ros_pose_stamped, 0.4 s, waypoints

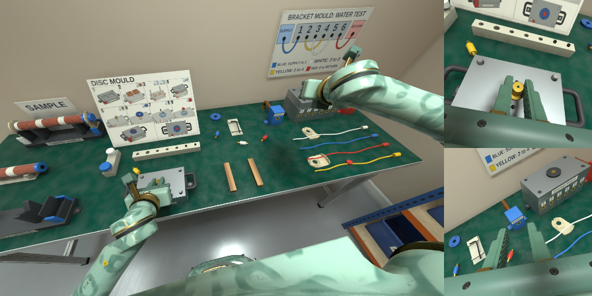R 528 -390 292, 76 -31 -57, -39 -92 -2, 30. L 425 152 89, 82 0 -57, 0 -100 0, 17. Base. Head -12 51. Camera 151 -16 561, 62 -13 -78, -21 -98 0
right_pose: {position: {x: 0.5280, y: -0.3904, z: 0.2924}, orientation: {x: 0.867, y: -0.179, z: 0.458, w: 0.084}}
right_gripper: {position: 0.0298}
left_pose: {position: {x: 0.4253, y: 0.1525, z: 0.0886}, orientation: {x: -0.886, y: -0.001, z: -0.463, w: 0.001}}
left_gripper: {position: 0.0168}
base: {forward: 0.0000, left: 0.0000, turn_left: 0.000}
head: {pan: -0.208, tilt: 0.889}

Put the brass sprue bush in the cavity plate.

right_pose: {position: {x: 0.5280, y: -0.3905, z: 0.2923}, orientation: {x: 0.867, y: -0.179, z: 0.458, w: 0.084}}
left_pose: {position: {x: 0.4251, y: 0.1524, z: 0.0790}, orientation: {x: -0.886, y: -0.002, z: -0.463, w: 0.001}}
left_gripper: {position: 0.0070}
